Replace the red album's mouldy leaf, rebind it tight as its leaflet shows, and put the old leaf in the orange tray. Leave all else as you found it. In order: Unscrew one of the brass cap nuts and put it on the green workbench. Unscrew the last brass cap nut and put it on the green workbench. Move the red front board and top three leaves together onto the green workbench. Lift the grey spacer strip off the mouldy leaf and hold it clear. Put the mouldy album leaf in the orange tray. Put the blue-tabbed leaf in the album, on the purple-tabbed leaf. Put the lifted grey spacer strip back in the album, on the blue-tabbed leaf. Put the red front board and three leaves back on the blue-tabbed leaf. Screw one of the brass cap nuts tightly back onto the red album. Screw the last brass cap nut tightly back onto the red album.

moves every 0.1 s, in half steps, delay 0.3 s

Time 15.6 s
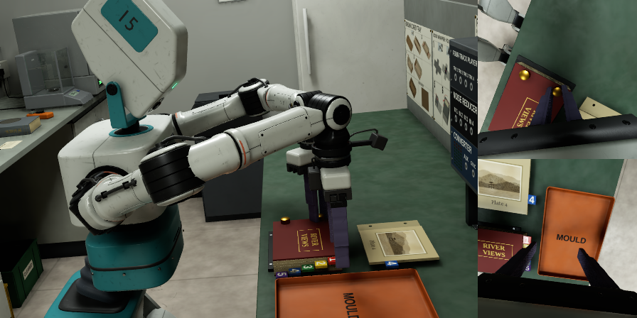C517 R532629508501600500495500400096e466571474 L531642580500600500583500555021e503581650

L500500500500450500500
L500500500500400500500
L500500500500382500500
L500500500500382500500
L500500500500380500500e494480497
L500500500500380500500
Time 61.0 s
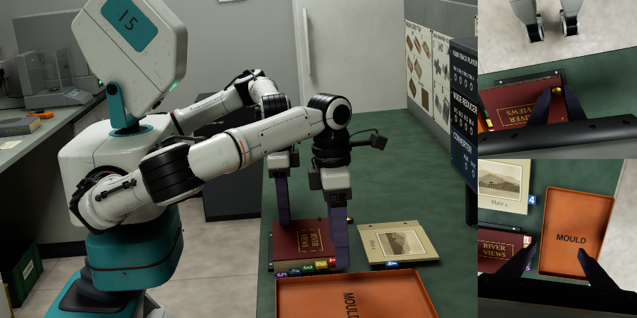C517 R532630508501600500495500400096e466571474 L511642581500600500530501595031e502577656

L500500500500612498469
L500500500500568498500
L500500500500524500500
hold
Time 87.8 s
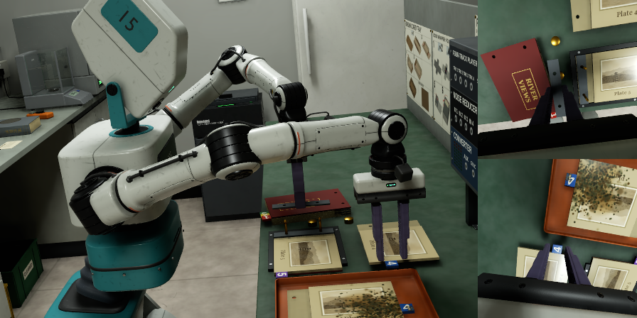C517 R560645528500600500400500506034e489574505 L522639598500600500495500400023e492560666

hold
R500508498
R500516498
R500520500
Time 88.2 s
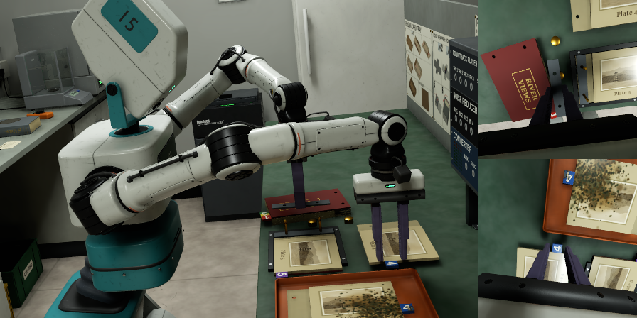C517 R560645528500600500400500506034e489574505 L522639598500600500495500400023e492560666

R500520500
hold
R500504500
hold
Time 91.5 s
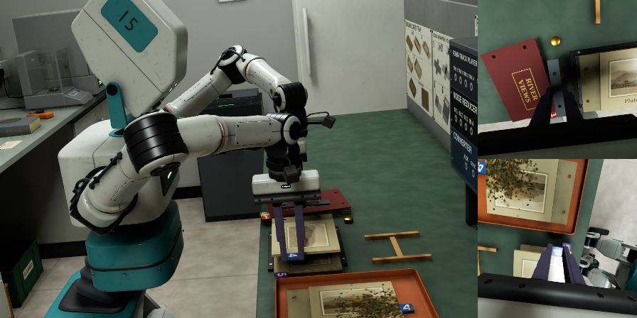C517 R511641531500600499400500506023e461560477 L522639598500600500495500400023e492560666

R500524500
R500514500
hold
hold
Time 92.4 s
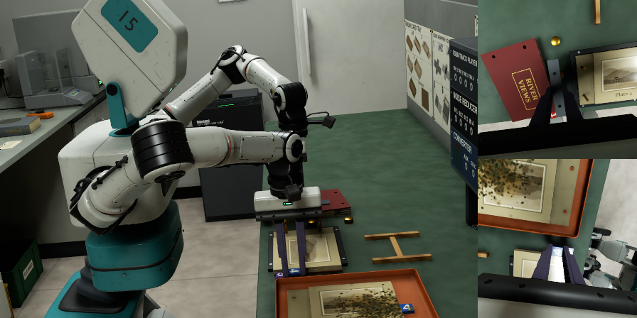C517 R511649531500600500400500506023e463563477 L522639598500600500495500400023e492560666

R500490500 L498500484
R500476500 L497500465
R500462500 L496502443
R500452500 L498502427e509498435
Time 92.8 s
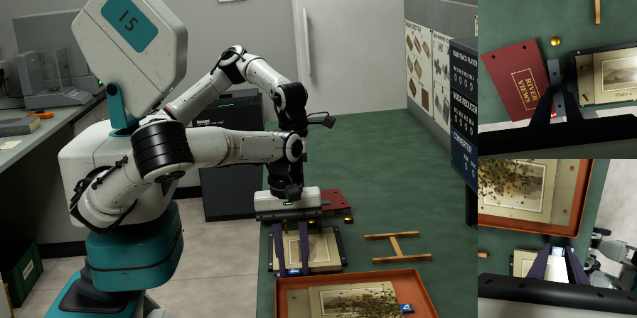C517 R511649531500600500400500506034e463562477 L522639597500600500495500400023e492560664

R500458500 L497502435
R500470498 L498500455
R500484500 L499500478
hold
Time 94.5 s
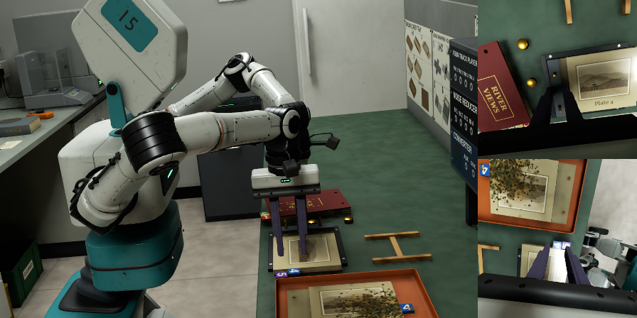C517 R511638531500600500400500506034e460559477 L521648581500600500494500400023e496563649

hold
hold
L500500500500500500510
L500500500500500500507
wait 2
L500496500
L500482500
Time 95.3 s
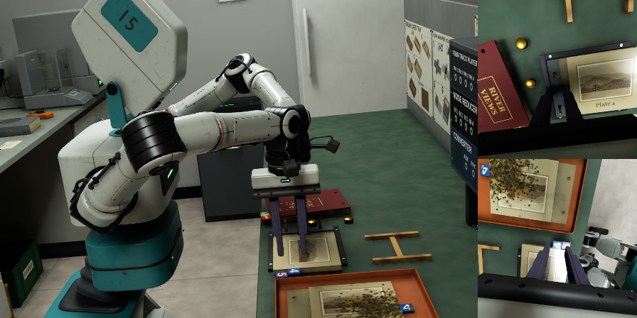C517 R511638531500600500400500506034e460559477 L521649581500600500494500400023e496564649

R502500502500500500504 L501466504500502500500
R504500517 L500452526500516500500
R507500535500498500513 L501450553498534500496
R514500560502496500500 L503468579498552500500
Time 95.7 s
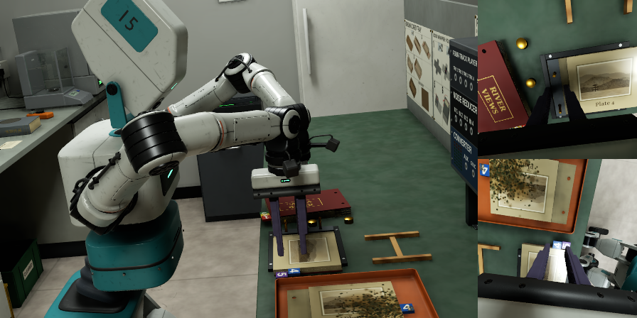C517 R511638531500600500400500506034e460559477 L521647581500600500494500400030e496563649

R519502581502496500510e542482560 L503490595498562500497
R521502594502494500500 L504502602498566500500
R521500598502494500510 L502502601498568500497e477522596
R521502598502494498500 L502500601498568500500e472524589
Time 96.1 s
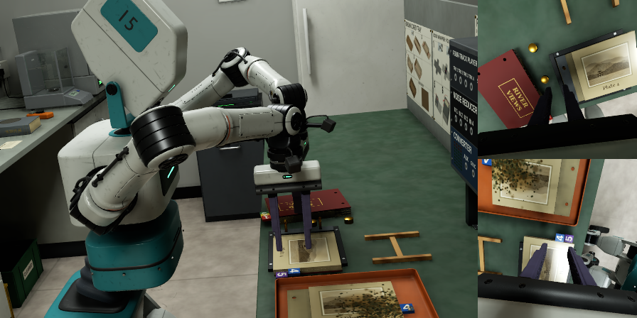C517 R513638538500600500400500504047e465558482 L521638591501600499471499404026e494561661

R523502598504494499510 L504500602498568498497e466528588
R523500598504494499500 L504500602498568498500
R523500596502494500510 L504502602498566498497
R521502596502496500500 L503508597500564498500
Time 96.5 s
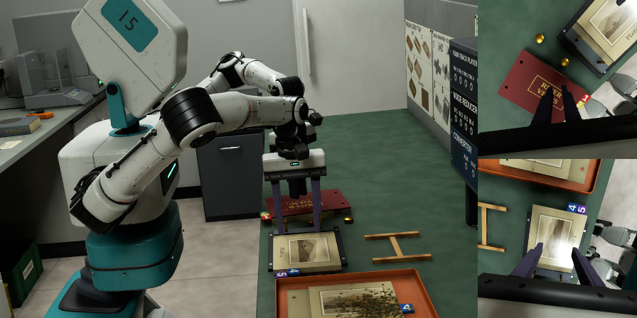C517 R518638559499600501400499500067e475555499 L522638613501600497428498431020e489566683

R521504598504496499509 L502516587500560498500
R522508592504494499500 L503526555500538498500
R519516581504494499500 L501532522500516498500
R513528552 L499522504
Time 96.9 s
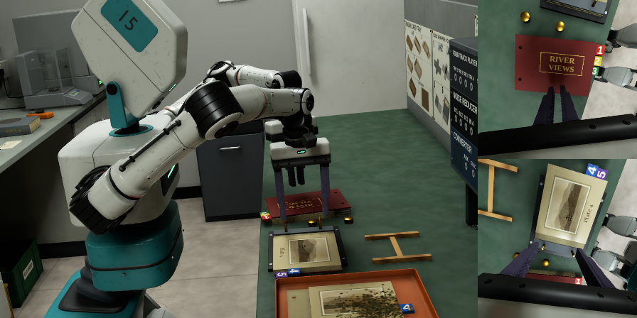C517 R523638580499600502400499496087e483557517 L523639635501600494403499474014e480574701

R505532521
R501520504 L500500500
L500500500
hold
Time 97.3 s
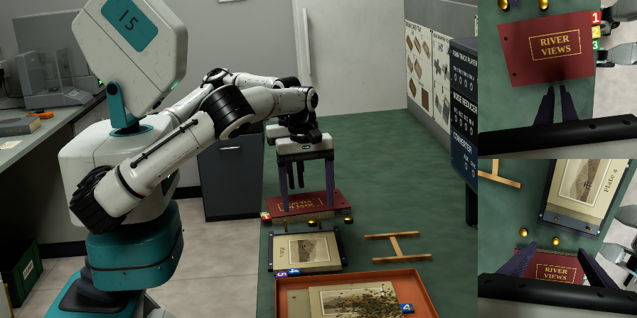C517 R527642597499600504400499492096e487563532 L523644643501600494400500492014e476579706

hold
R500500498
hold
R500508500 L500508498500502500500
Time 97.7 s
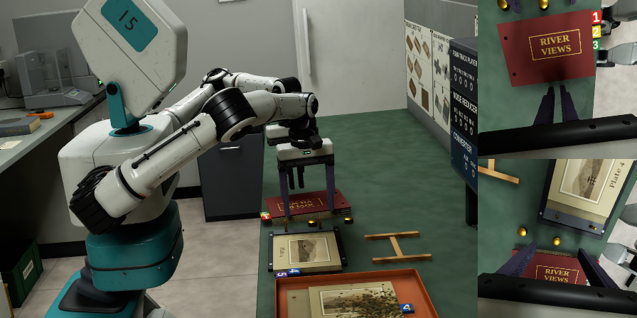C517 R527644598499600505400500492096e488564532 L523644643501600494400500492014e477579706

R499522504 L501522496e505502497
R499534506 L501532494e505502497
R499534504 L501534496
R499524504 L501526496
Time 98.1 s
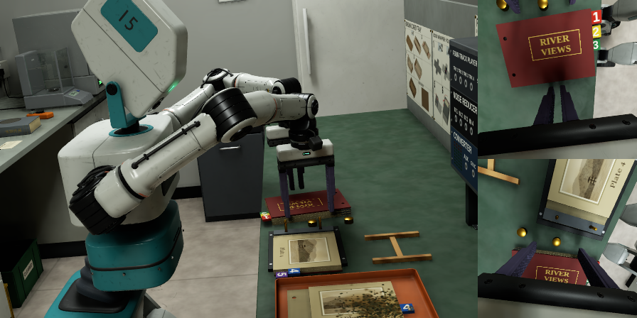C517 R527646598499600505400500493096e488564532 L523646642501600494400500492014e477579706

R499512508 L501512494
R499502510 L501500490
R499498510 L502498488
R496498512 L500498488
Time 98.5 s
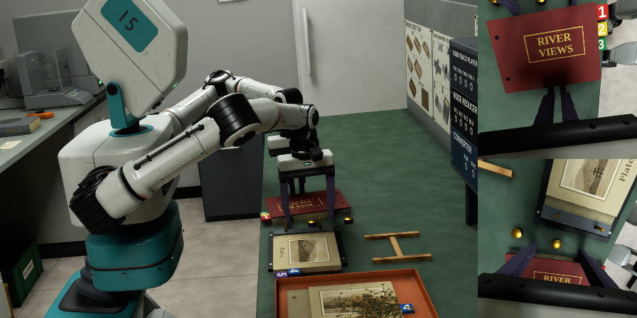C517 R527652599499600505400500492096e489567533 L524652641501600494400500493014e478581705

R496496518 L500496482
R495496522 L501494480
hold
hold
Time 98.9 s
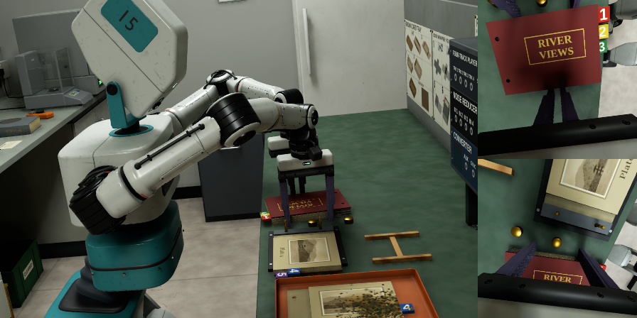C517 R527652600499600503400500493096e489567535 L524652640500600496400500492014e479580704

L501496480
hold
R495490522 L501490480
R495478522 L501478480
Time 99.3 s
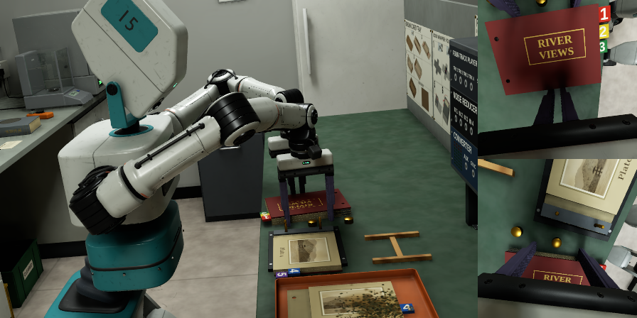C517 R527652599500600501400500493096e489567536 L524652640500600497400500492014e480580703

R495462522 L501462480492500499500
R495446520 L499446478
R501442506508490501500 L493440463492490499500
R508446485508474501500 L482446439492474499500
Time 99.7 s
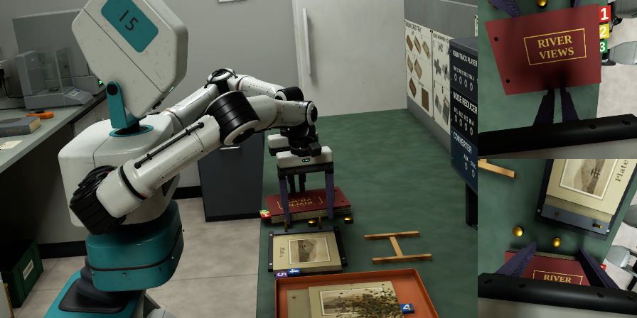C517 R526649599499600501400500493096e489566536 L524649640500600498400500492014e480579703

R515464466510460501500 L474460414492462497500e515460464
R518482454510450501500 L468478393492452497500e523456449
R517494450508444501500 L466490382492446497500
R515500452508442503500 L468492379490444497500
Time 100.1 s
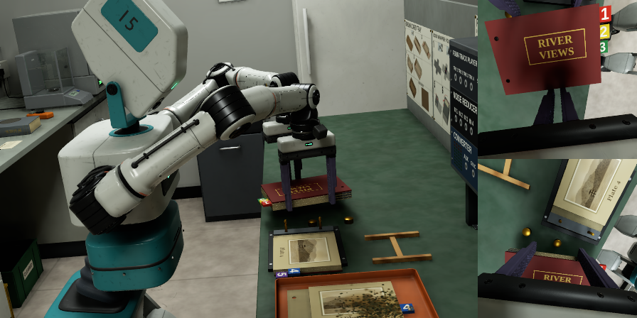C517 R529639594499600501402499480096e487563533 L521639634500600498402500479014e480575700

R510500455508442503500 L471492375490442497500
R508500457506442503500 L475492373491442495500e523458406
R504498458505442505500 L481492372493444495500e516458397
R499500462505442505500 L485492373493444493500
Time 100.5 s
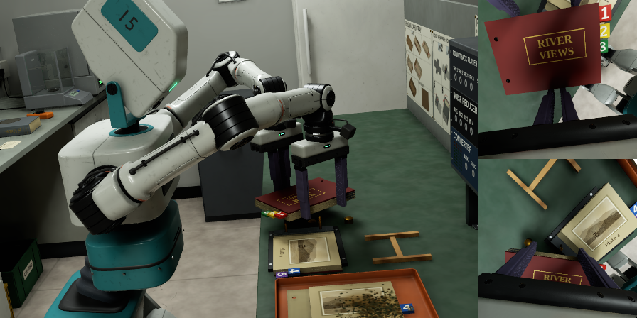C517 R535638577498600501421499439096e489566519 L510638610502600499421501438014e488563682

R495502461505442505500 L491494372491442493500
R491502460505442507500 L496494370491442493500
R487500464503444506500 L501494377493444493500
R482500467503448506500 L507494388493450491500
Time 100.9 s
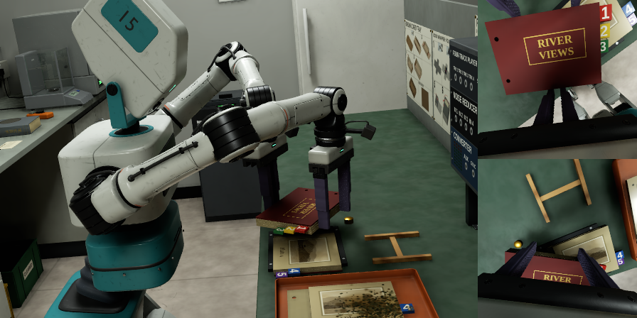C517 R539638567499600500448499414096e488568513 L504638588502600501449502414014e490557663

R479504475503458508500 L512496411495460491500
R480510483501474508500 L518502442495472491500
R481510493501486508500 L522504471495484491500
L524500489
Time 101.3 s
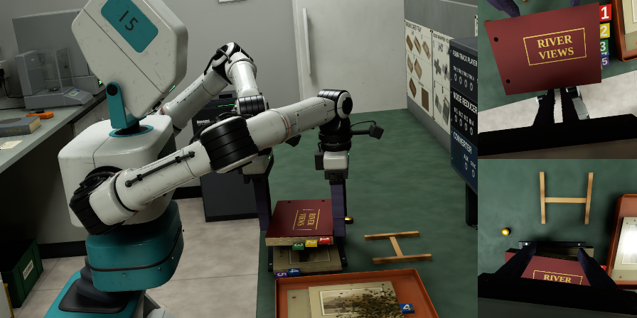C517 R540638557499600500485500401096e487571505 L500638564502600501484502401014e490555639

hold
hold
hold
R481502503501498508500 L525492497
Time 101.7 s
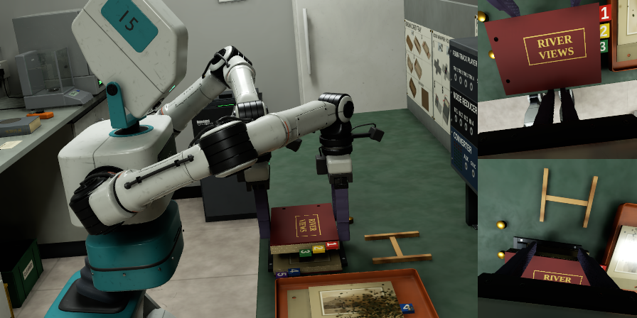C517 R540639556499600500494500400096e487572503 L499639558502600501494501400014e489556631

R481502503501496508500 L525494497497496490500
R481508503 L525500497
R481516503 L524508499
R481522503e502502502 L524512499
R481522503e502502502 L524514499
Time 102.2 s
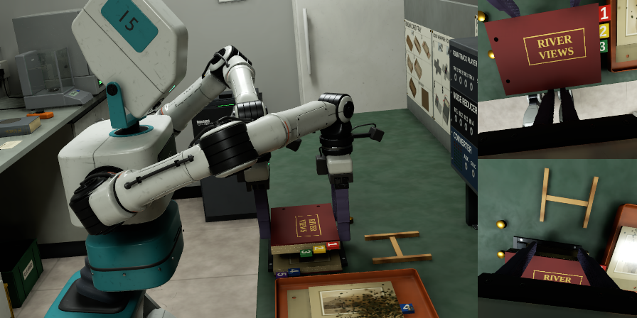C517 R540639555499600500495500400096e487572503 L499639558502600500495501400014e488556630

R481522505e504508501 L524516501
R481524503 L524516501
R481524503 L524516499
R479522503 L524514499
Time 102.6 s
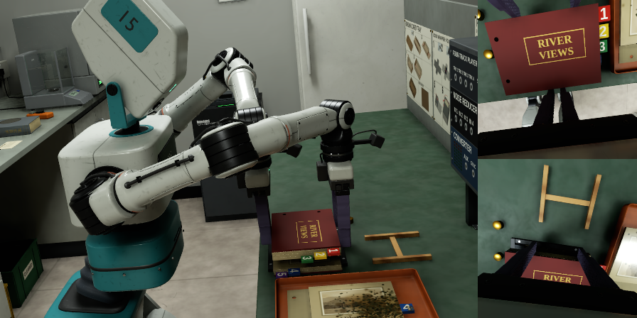C517 R540643555499600500495500400096e487572503 L499643558503600500495500400014e489557630

R479514503 L522506501
hold
hold
R488502502 L516498500
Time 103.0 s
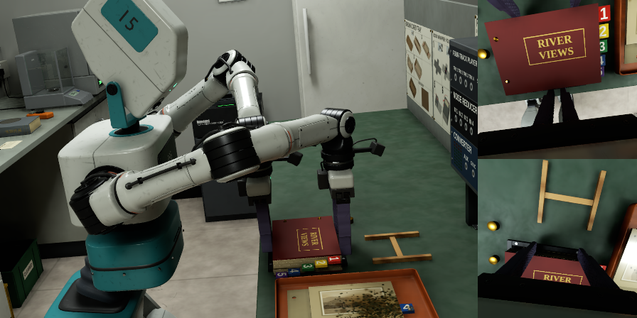C517 R540648556499600500495500400096e488574502 L499647558502600500495500400014e490558629

R496502501 L508500499
R502500502 L500500500
R508496501 L492496501499500496507
R510480499 L490482501500500498500
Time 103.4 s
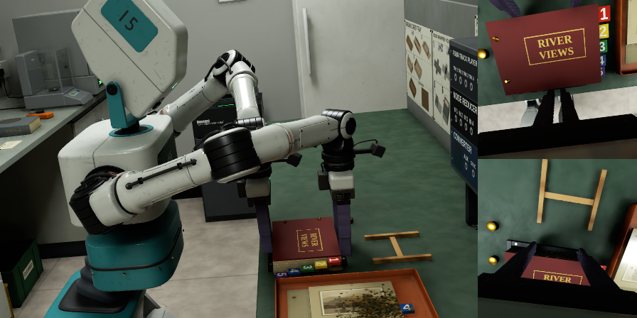C517 R540648556498600500495500400096e488575503 L499648558504600500495500400014e490558629

R505460495500500500500 L496466501500500500517
R498446469 L510456517
R492444438500500498500 L525454536500498502500e495480538
R486458413500500498500 L543470554500496502500
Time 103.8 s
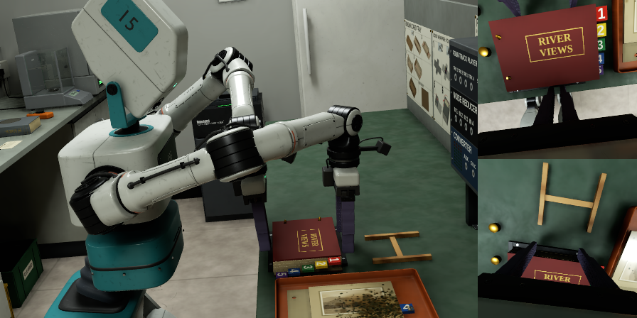C517 R542645556495600500495500400096e489575505 L498645558506600500495500400014e489557630

R479474400500502498500 L557490570502496502500
R478484394498502498500 L564500579501496504500
R478484394498500498500 L564500577501494504500
R478482394498500498500 L564500577501494504500
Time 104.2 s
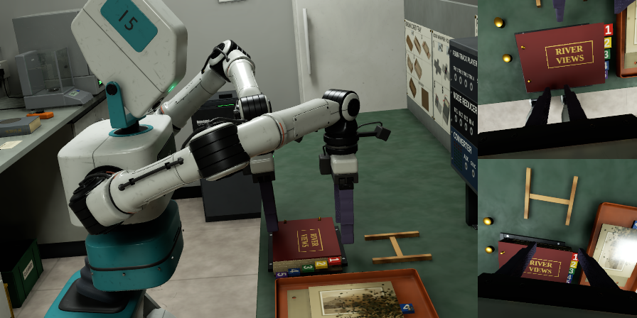C517 R539635541497600500495500400096e484571496 L505637567505600499497499400031e488553638

R477482400e449500445 L562504577499496504500
R483488421500500498500 L559516573500496502500
R489492448 L550528563502496502500
R496496473 L531536537
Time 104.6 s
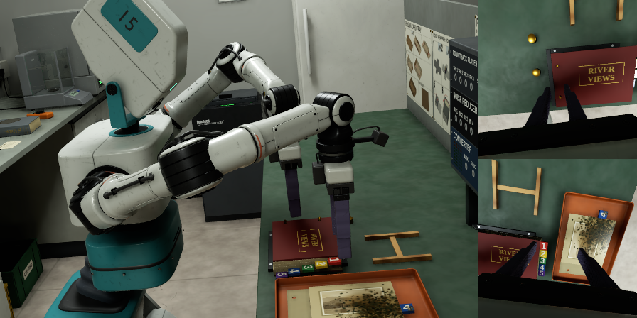C517 R534631518500600500494500400096e473571480 L519637584501600500501500400031e492556652

R499498492 L510536514
L502522502
hold
hold
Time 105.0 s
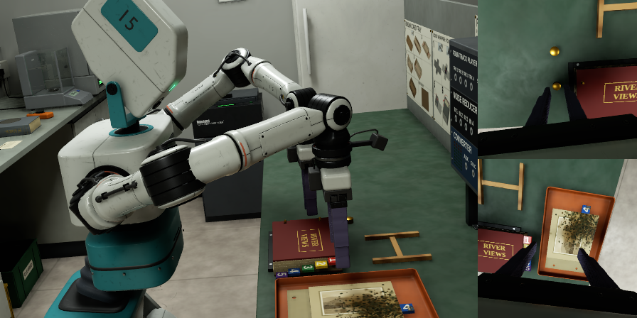C517 R532630508500600500495500400096e466572473 L528644595499600500503500400031e494561660

hold
hold
L498512500
L498526500
L500528502
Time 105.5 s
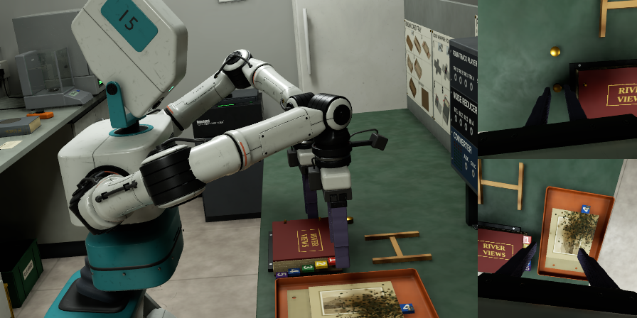C517 R532629508500600500495500400096e466572473 L528646595500600500503500400031e495562660

L502524500
L500514500
hold
hold
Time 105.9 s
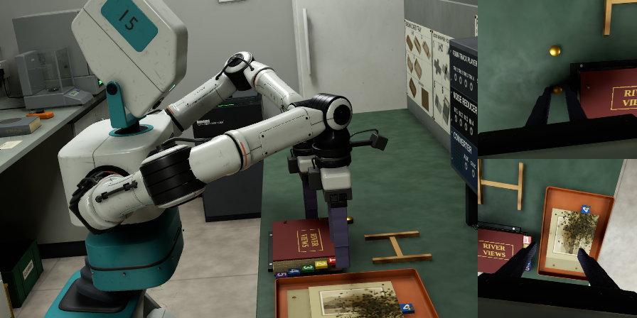C517 R532629508500600500495500400096e466572473 L528650595500600500503500400031e496564660

L500500500500500500469
hold
hold
hold
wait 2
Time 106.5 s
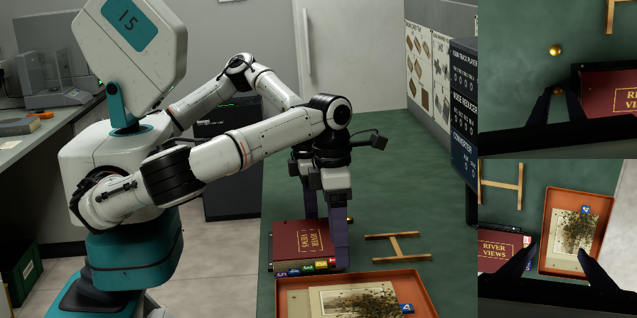C517 R532629508500600500495500400096e466572473 L528652595500600500503500400031e496565660

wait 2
L500480500
L498456498500504500500
L488438482500522500500
L475436462500544500500
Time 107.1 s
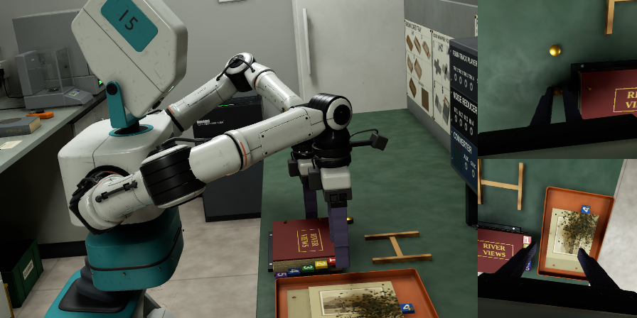C517 R532629508500600500495500400096e466572473 L528652595500600500503500400021e496565660

L460458438500572500500e498488459
L450486424500590500500
L458504436500578500500
L472508458500552500500
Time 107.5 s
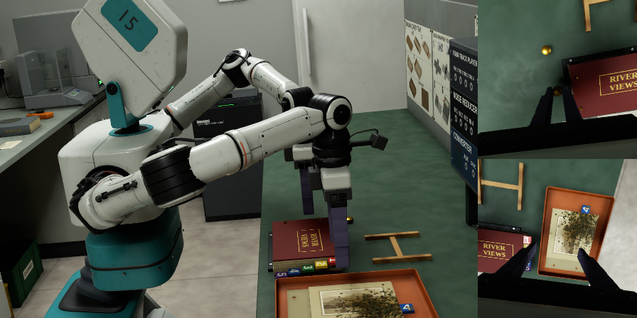C517 R532629508500600500495500400096e466572473 L525640591500600500486500401021e494561659

L487506478498524502500
hold
hold
L500500502500500500500
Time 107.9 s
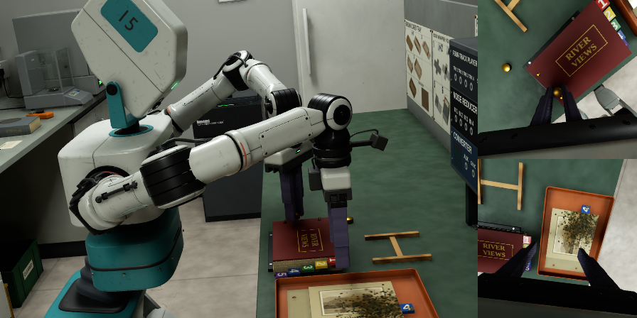C517 R532629508500600500495500400096e466572473 L516639577500600500434501425021e496562649

L498500502
L491500509
L484500516
L479502519
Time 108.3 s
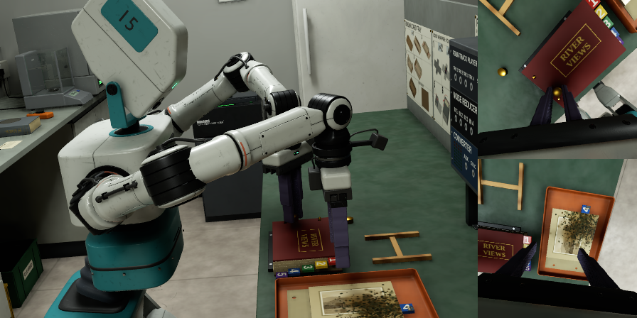C517 R532629508500600500495500400096e466572473 L516639577500600500434500425021e496563649

L479502517
L488500511
hold
L500504500
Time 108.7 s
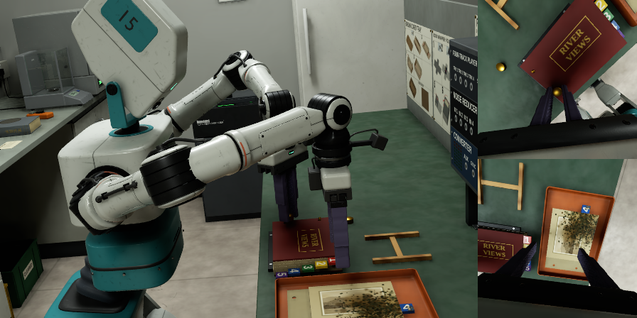C517 R532629508500600500495500400096e466572473 L513639580500600500434500425021e495562652

L498508500
L498508500500502500500
L500508500
hold
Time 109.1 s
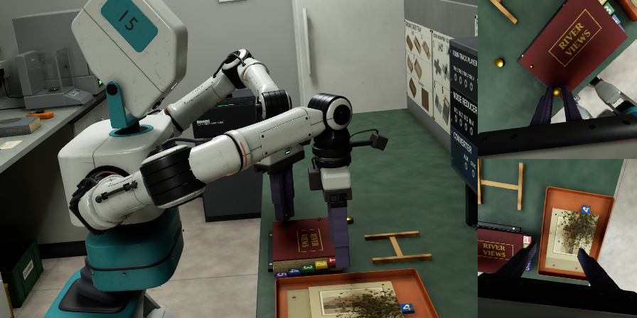C517 R532629508500600500495500400096e466572473 L511640581500600500434500425021e495562654

hold
L500502500500550500500
L500502500500600500500
L500502500500618500500e513526506
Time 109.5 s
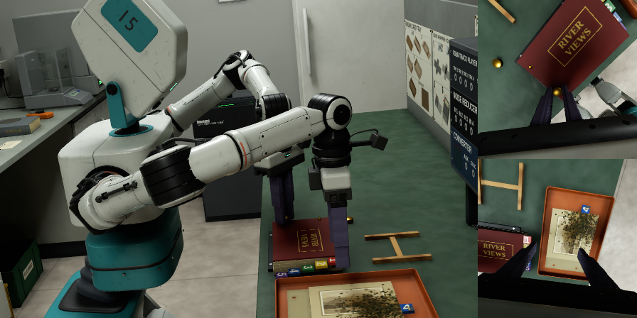C517 R532629508500600500495500400096e466572473 L511641581500600500433500426021e495562654

L500502500500618500500
L500502500500620500500
L500502500500620500500
L500502500500618500500e510522503
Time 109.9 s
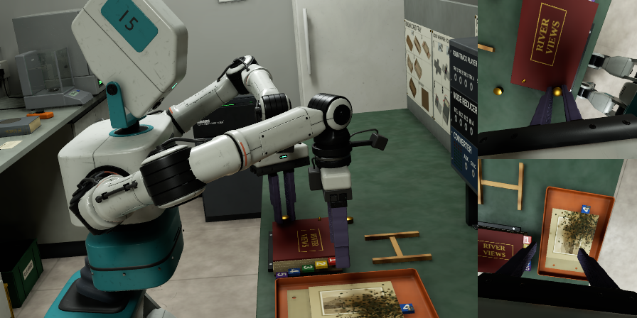C517 R532629508500600500495500400096e466572473 L511641581500600500403500475021e497566655

L500502500500618500500
L500502500500620500500
L500502500500620500500
L498502500500620500500
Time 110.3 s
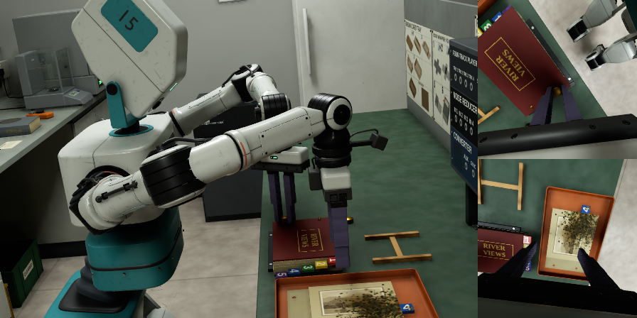C517 R532629508500600500495500400096e466572473 L511641581500600500420500560021e500572655

L498502500500618500500e506520501
L498502500500618502500
L498502502500620502500
L500502502500620500500e504516499
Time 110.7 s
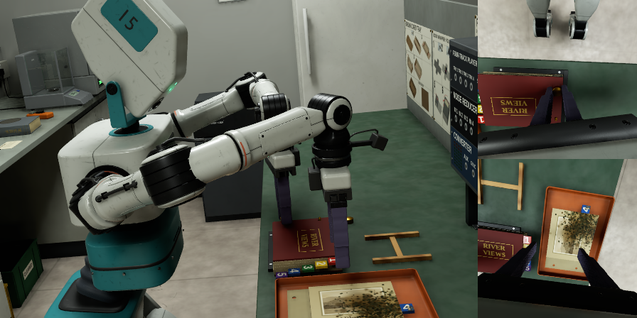C517 R532630508500600500495500400096e466572473 L511641581501600500498500600021e502578656

L500502502500612500510
L500502502500570500500
hold
hold
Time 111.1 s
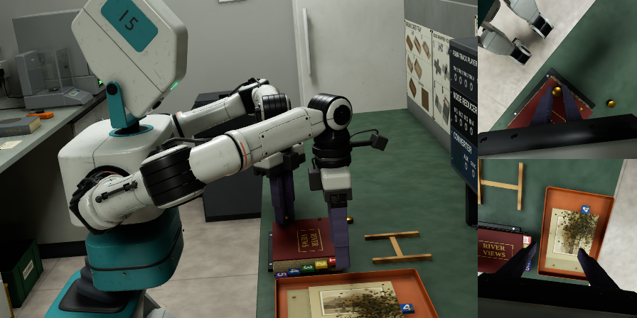C517 R532630508500600500495500400096e466572473 L511641581500600500577500564021e503582656

hold
hold
hold
L500500498500450500500
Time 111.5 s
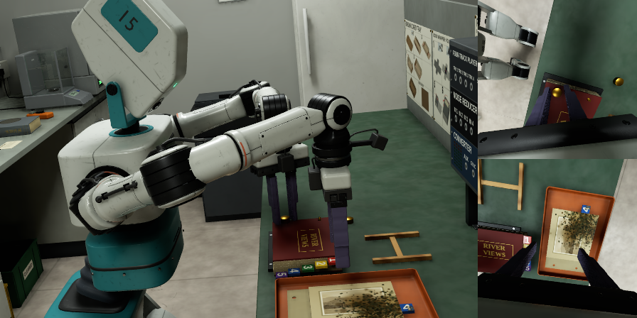C517 R532629508500600500495500400096e466572473 L511642581500600500593500537031e504583656

L500500498500400500500
L500498500502382500500e494476499
L500498502500382500500
L500500500500382500500
L500500500500380500500
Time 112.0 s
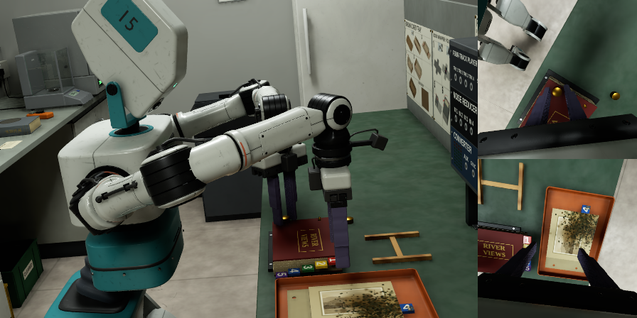C517 R532629508500600500495500400096e466572473 L511642581500600500573500568031e503582656

L500500500500380500500e492476499
L500500500500382500500
L500500500500382500500
L500500500498380500500e490474501
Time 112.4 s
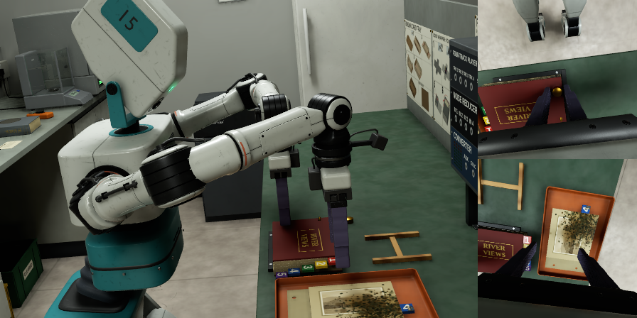C517 R532630508500600500495500400096e466572473 L511642581500600500492500600031e502577655

L500498500498380500500
L498498500500382500500
L500500500500382500500
L500500500500380500500e486472496
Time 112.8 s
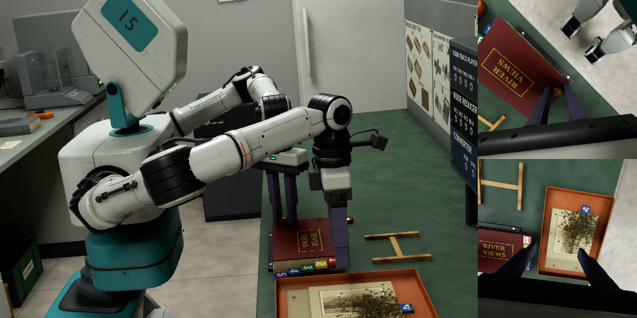C517 R532630508500600500495500400096e466572473 L511642581500600500417500556031e500572655

L500500500500380500500
L500500500500382500500
L500500500500382500500e481466491
L500500500500382500500
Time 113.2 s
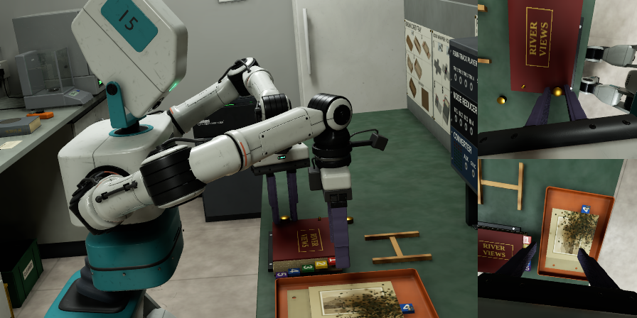C517 R532630508500600500495500400096e466572473 L511641581500600500405500470031e497566654

L500498500500382498500
L500500500500380500500
L500500500500380500500
L500498500500382500500
